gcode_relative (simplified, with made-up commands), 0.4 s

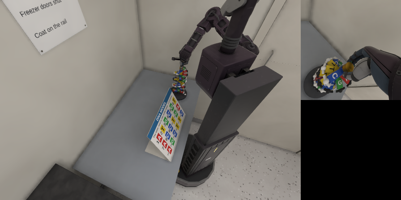R 424 -46 1066, 0 0 -100, 81 -59 0, 26, tips 13 19 105, 19 59 106, 4 57 105, -8 36 47, -18 35 43. Base. Camera -348 507 1752, 62 -22 -76, -38 -92 -5

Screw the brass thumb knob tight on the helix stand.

G91 G1 X0.0 Y0.0 Z0.0 A0.0 B0.1 C-0.5 S37.4
M100 (thumb) -1.1 -1.4 0.0
M100 (index) -0.1 1.4 0.0
M100 (middle) -0.1 2.9 0.1
M100 (ring) 0.0 -2.6 4.3
M100 (little) 0.2 -0.9 4.1
